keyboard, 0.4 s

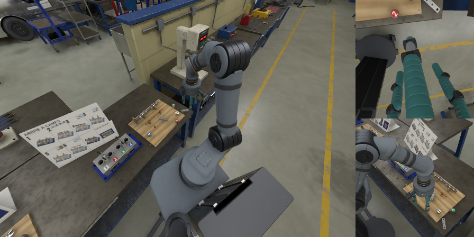R 83 601 543, 3 100 5, 2 -5 100, 76. Base. Camera 853, 0 81 58, 100 0 0

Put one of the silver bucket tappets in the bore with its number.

> a45 f72 w48 k1 e16 j1 x26
